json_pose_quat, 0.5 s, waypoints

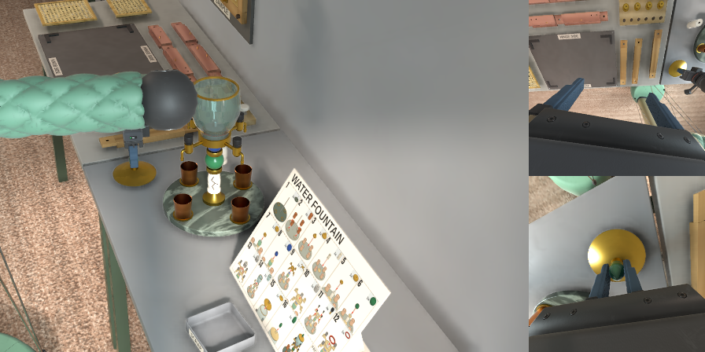R 526 219 53, 0 0 -100, -12 99 0, 24. L 518 636 477, 0 0 -100, 0 -100 0, 110. Base. Camera 631 -1426 1185, 12 80 -58, 99 -11 5
{"right": {"position": [0.526, 0.219, 0.053], "rotation": [0.001, -0.062, 0.998, 0.001], "gripper": 0.024}, "left": {"position": [0.518, 0.636, 0.477], "rotation": [0.000, -1.000, 0.000, 0.001], "gripper": 0.110}, "base": [0.000, 0.000, 0.000]}

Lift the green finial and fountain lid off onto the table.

{"right": {"position": [0.528, 0.218, 0.070], "rotation": [0.000, -0.057, 0.998, 0.000], "gripper": 0.046}, "left": {"position": [0.519, 0.636, 0.477], "rotation": [-0.001, -1.000, 0.000, 0.001]}}
